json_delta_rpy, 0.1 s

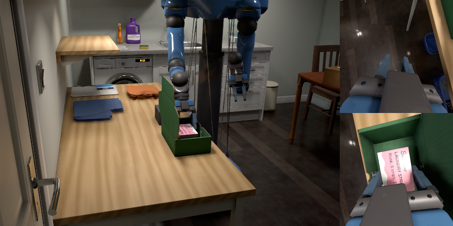R 768 -28 72, 41 20 -89, 44 -90 0, 83. L 454 209 133, 54 19 -82, 14 -98 -14, 35. Base. Camera 2074 179 626, -92 -19 -34, -21 98 1

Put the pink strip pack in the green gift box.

{"right": {"position": {"x": -0.3, "y": -0.1, "z": -5.1}, "grip": 0.87}}
